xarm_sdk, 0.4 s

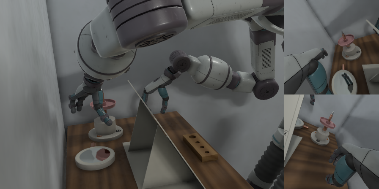R 465 -261 66, -1 1 -100, 100 -6 -1, 44, tips 21 26 153, 34 90 155, 9 91 154. L 654 89 161, 0 0 -100, -76 65 0, 119, tips 21 44 130, 30 -159 131, 6 -160 132. Base. Camera 328 1055 551, 14 -95 -29, -99 -13 -6
right.set_servo_cartesian([464.8, -261.0, 65.7, -179.7, -0.5, 86.5])
right.set_gripper_position(315)
right.move_thumb(21.4, 25.8, 153.2)
right.move_index(34.1, 90.0, 154.7)
right.move_middle(9.4, 90.6, 154.3)
left.set_servo_cartesian([654.5, 89.0, 160.8, 179.8, 0.1, -130.6])
left.set_gripper_position(850)
left.move_thumb(21.3, 44.5, 130.0)
left.move_index(29.7, -159.4, 130.9)
left.move_middle(6.2, -159.8, 132.0)
base.move(0.0, 0.0, 0.0)

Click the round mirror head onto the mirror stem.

right.set_servo_cartesian([464.9, -261.0, 65.6, -179.7, -0.5, 86.5])
right.set_gripper_position(314)
right.move_thumb(21.3, 26.6, 152.9)
right.move_middle(9.3, 89.8, 154.2)
left.set_servo_cartesian([653.5, 88.1, 103.2, 179.8, 0.1, -130.6])
left.move_thumb(21.3, 35.1, 139.2)
left.move_index(29.7, -151.4, 138.8)
left.move_middle(6.2, -152.1, 139.9)
base.move(0.1, 0.0, 0.0)
